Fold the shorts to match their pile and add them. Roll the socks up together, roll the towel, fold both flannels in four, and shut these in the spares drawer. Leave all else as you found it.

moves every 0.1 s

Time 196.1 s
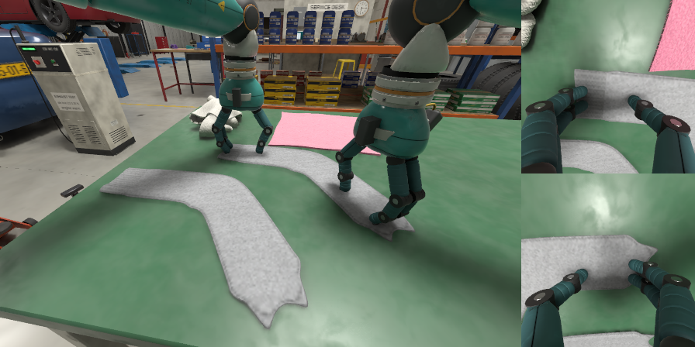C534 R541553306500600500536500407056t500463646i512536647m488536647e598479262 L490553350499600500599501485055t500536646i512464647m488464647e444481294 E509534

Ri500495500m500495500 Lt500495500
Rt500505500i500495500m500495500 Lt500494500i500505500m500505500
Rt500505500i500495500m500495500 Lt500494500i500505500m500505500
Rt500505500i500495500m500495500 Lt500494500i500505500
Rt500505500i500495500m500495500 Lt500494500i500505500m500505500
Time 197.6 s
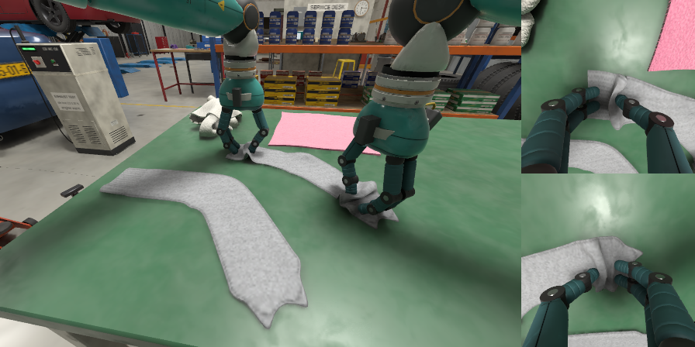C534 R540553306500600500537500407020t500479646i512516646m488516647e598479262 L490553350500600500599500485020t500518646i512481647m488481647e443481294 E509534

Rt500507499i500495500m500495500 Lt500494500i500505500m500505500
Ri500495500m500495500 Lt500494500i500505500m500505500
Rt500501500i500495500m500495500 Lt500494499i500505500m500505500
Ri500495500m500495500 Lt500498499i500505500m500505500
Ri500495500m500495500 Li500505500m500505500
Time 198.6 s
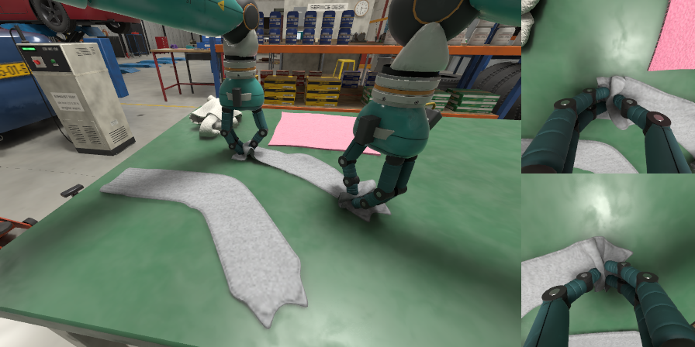C534 R541553306500600500537500407005t500481646i512503647m488502647e598479263 L490553350500600500599500485004t500516646i512494646m488494647e443481294 E509534

Rt500515494i500491495m500491495 Li500504500m500505500
Rt500523490i500486492m500486492 Li500504500m500505500
Rt500525488i500485491m500484491 Li500504500
Rt500523489i500486493 Lt500490496i500505498m500506497
Rt500522489m500486492 Lt500480491i500511494m500512493
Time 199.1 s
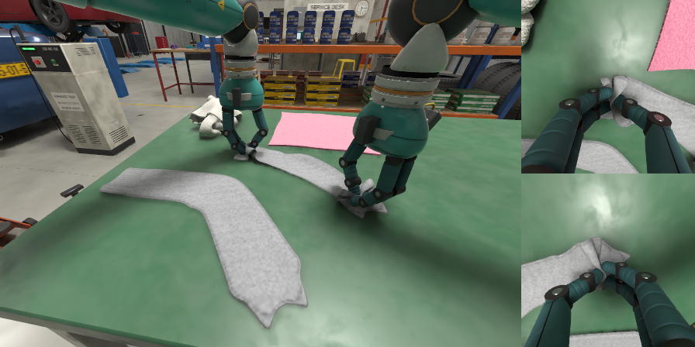C534 R540553306500600500536500407000t500486645i512499645m488499645e598479263 L490553350500600500599500485000t500516646i512498646m488500646e443481294 E509534

Lt500473487i500516491m500517490
Lm500516491
hold
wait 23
R500496502 L502497500
R498491505 L505491500
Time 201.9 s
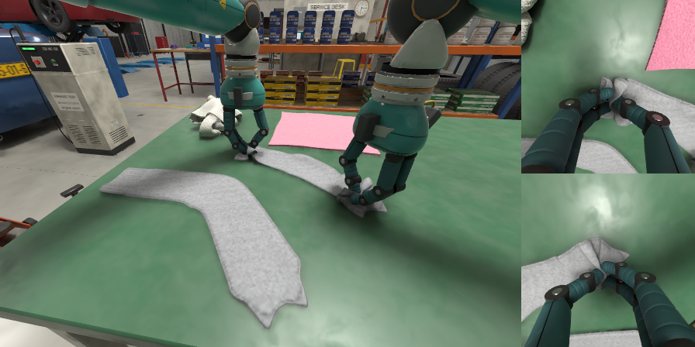C534 R540552307500600500536500407000t500486645i512499645m488499645e598479263 L491552350500600500599500485000t500514645i512499645m488500646e444481294 E509534

R497487507 L508487500
R497486507 L508486499
R497486507 L507485499
R497485506 L505485500
R497483505e498488503 L503483500
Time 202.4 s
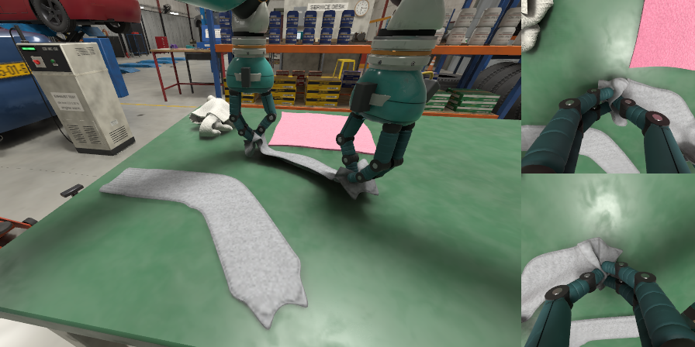C534 R539543310500600500537500407000t500486645i512499645m488499645e596475265 L495544350500600500599500485000t500513645i512499645m488500646e446477294 E509534

R498481503e498487502 L500481499
R498479502e499488501 L497479498
R498477501 L497476496
R498477501 L495478495
R498478501 L493479495
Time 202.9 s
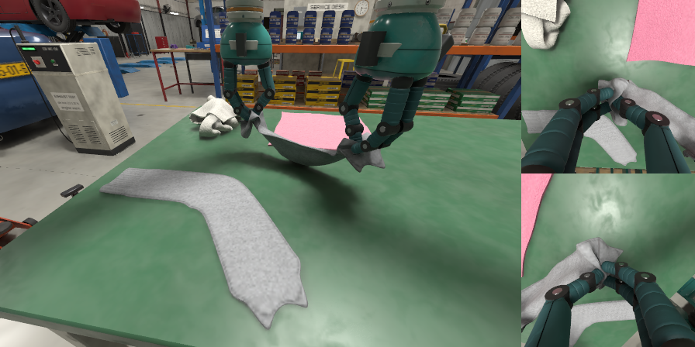C534 R537531311500600500536500407000t500486645i512499645m488499645e595469265 L493531348500600500599500485000t500513645i512499645m488500646e441470295 E509534

R498485501 L492485495
R497491501 L492491494500500500500
R495496500 L491496494
R492499499 L489499495
R490501498 L487500495
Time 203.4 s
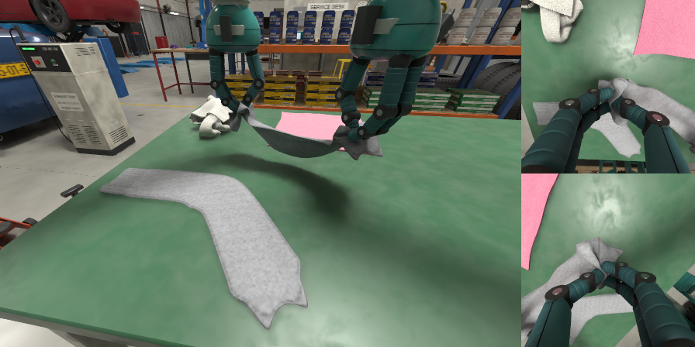C534 R534528311500600500536500407000t500486645i512499645m488499645e594466266 L487528345500600500599500485000t500513645i512499645m488500646e433467295 E509534

R488500498 L486500495
R485500496 L484500495
R483500495 L482501494
R482500495 L481501494
R480500495 L480500495
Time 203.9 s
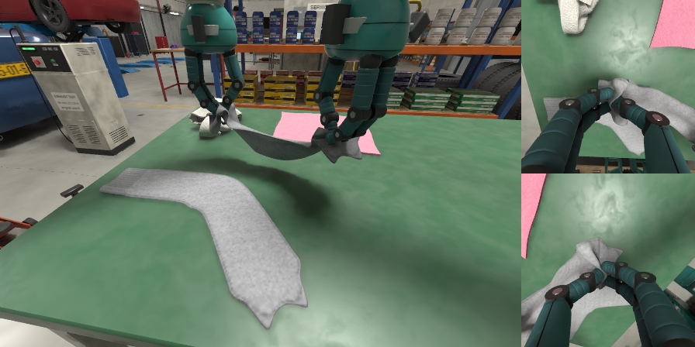C534 R526528309500600500536500407000t500486645i512499645m488499645e589467269 L478528342500600500599500485000t500513645i512499645m488500646e422467294 E509534

R479501494 L479500495
R478501493 L479500495
R478500493e485497506 L478500495
R478499493 L478500496
R477500493 L479501496
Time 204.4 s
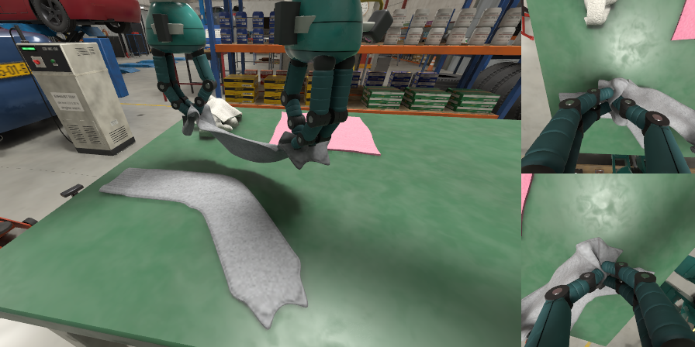C534 R513528305500600500536500407000t500486645i512499645m488499645e580466272 L466528339500600500599500485000t500513645i512499645m488500646e411466290 E509534

R478500493 L479500496
R480500494 L480500496
R482500494 L482500496
R489500496 L490500498
R496500499 L497500499
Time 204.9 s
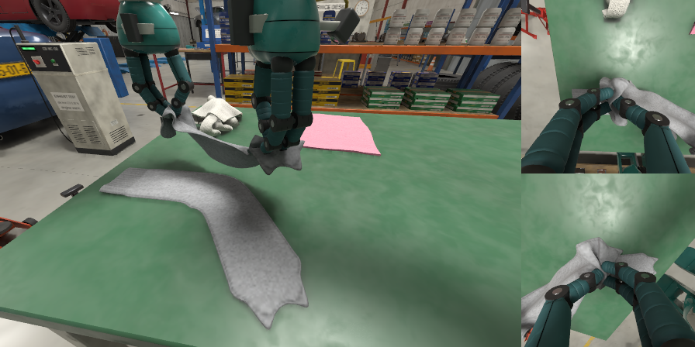C534 R504527303500600500536500407000t500486645i512499645m488499645e573467275 L457528338500600500599500485000t500513645i512499645m488500646e403466287 E509534

hold
hold
hold
hold
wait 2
R499504499 L500504499
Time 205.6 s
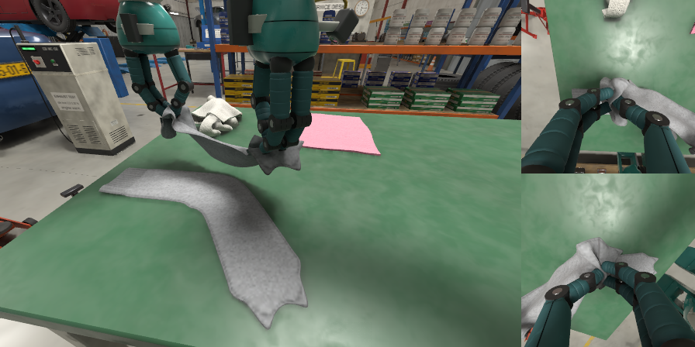C534 R504528303500600500536500407000t500486645i512499645m488499645e573467275 L457528338500600500599500485000t500513645i512499645m488500646e402466287 E509534

R498508498 L499508498
R497511498 L498511497
R497511498 L498511497
R497511497 L498512496
R497511496 L498512495
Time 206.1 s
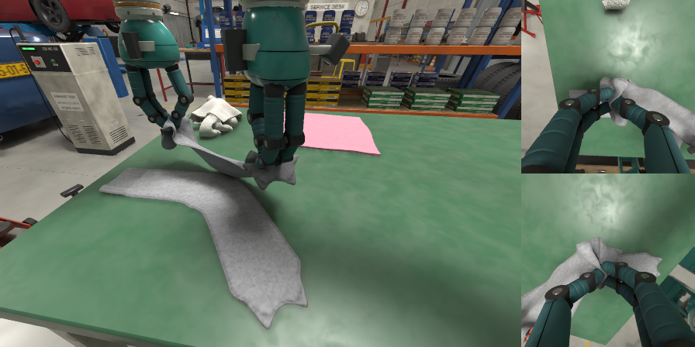C534 R503533301500600499536500407000t500486645i512499645m488499645e571470275 L457533336500600500599500485000t500513645i512499645m488500646e401468286 E509534

R496512495 L497511494
R495513494 L497512494
R495512494 L497512494
R495511495 L496511493
R495511494 L496511493
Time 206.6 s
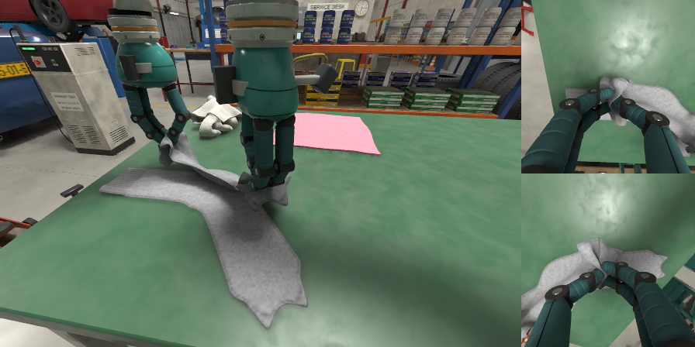C534 R500540299500600500536500407000t500486645i512499645m488499645e570474275 L455540333500600500599500485000t500513645i512499645m488500646e398471285 E509534

R495511493 L496511493
R495511493 L495510492
R495510492 L495510491
R494509491 L494510491
R494509491 L494509491
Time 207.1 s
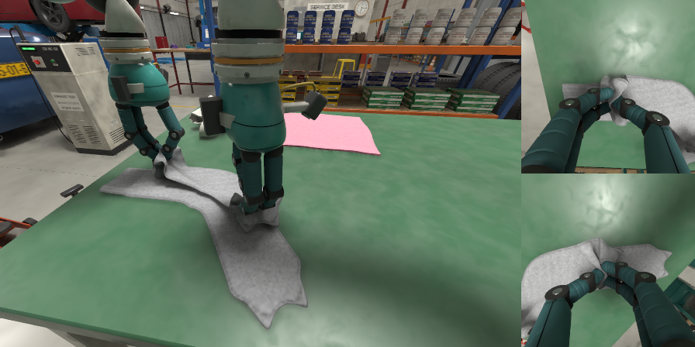C534 R497545294500600500536500407000t500486645i512499645m488499645e568478275 L452545328500600500599500485000t500513645i512499645m488500646e395473283 E509534

R494509491e496502500 L494509491
R495508491 L494508491
R495506492 L494507492
R495507492 L494507492
R495506492 L494506492
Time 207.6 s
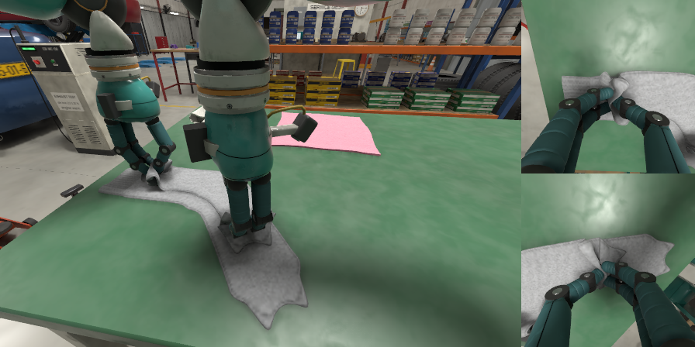C534 R494550290500600499536500407000t500486645i512499645m488499645e565480275 L449550323500600500599500485000t500513645i512499645m488500646e391474280 E509534

R496505492 L495505493
L498503496
hold
R500500500 L500500500
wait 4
R500500499 L498500500t500477488
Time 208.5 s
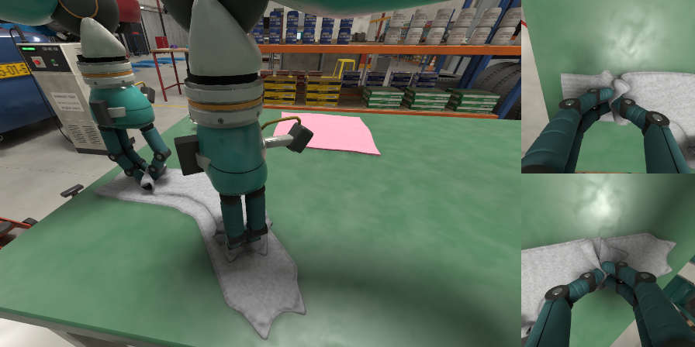C534 R493551288500600499536499407000t500486645i512499645m488499645e565481275 L447551321500600500599500485000t500513645i512499645m488500646e389474279 E509534

R501500498t500514493i500495496m500495496 L497500500t500485492i500506496m500507495
R502500497t500494499i500517501m500517501 L497500500t500505499i500484501m500484501
R501500497t500477501i500530502m500529502 L497500501t500523500i500466501m500471501
R501500497t500472501i500536502m500536502 L497500501t500527501m500465501
R501501497 L497500500t500524501i500477501m500473501
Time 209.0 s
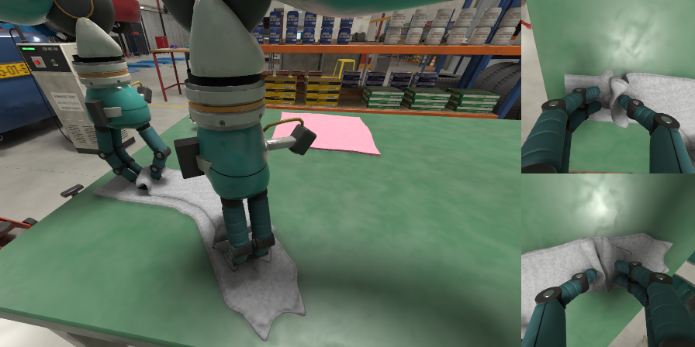C534 R494551286500600499536500407036t500470645i512523647m488522647e566481274 L446551322500600500599500485036t500529646i512475647m488477647e388474278 E509534

R502501498t500490500i500517500m500517500 L497500500t500511500i500486500m500483500
R501500497i500507499 L497500500
R501500497 L497501501
R501500497i500501500m500501500 L497501501m500499500
R501500497 L497500500
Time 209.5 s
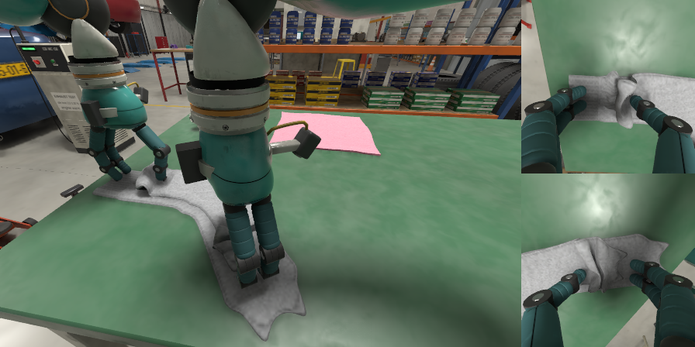C534 R494551285500600499536500407062t500460645i512539646m488539647e566481274 L444552322500600500599500485062t500540646i512461647m488461647e387474277 E509534

R501500497 L497500500
R502501497 L497500500
R502501498 L497500500
R501500498 L497500500
R501500497 L497500501
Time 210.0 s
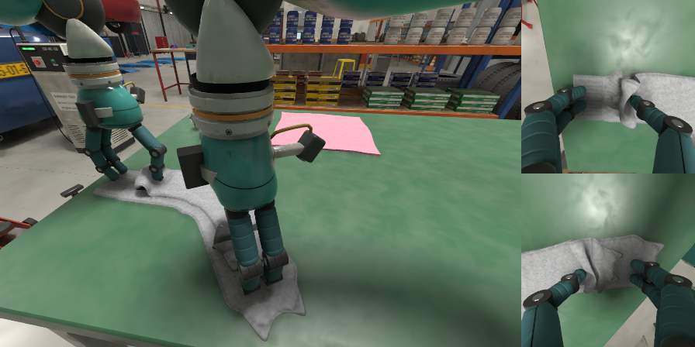C534 R495552283500600499536499407063t500460645i512539647m488539647e567481274 L442551322500600500599500485062t500540646i512461647m488461647e386474277 E509534

R501500497 L497500501
R502500497 L497501500
R502500497 L497501500
R501500497 L497500500
R501500497 L497500500
